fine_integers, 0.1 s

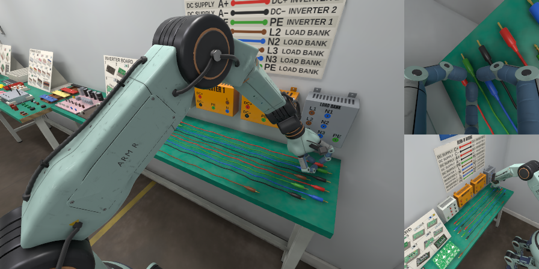R 573 -322 46, 20 -57 -80, -28 75 -61, 16, tips 0 -16 133, 14 8 133, -14 8 132. Camera -2 -275 519, 66 47 -58, 55 -84 -6
57347,-32202,4631,-5020,28403,-9624,1594,0,-1613,13284,1392,806,13262,-1353,794,13208

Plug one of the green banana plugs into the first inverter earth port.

58199,-32877,3035,-5106,28274,-9659,1608,0,-1592,13302,1458,779,13285,-1366,777,13188
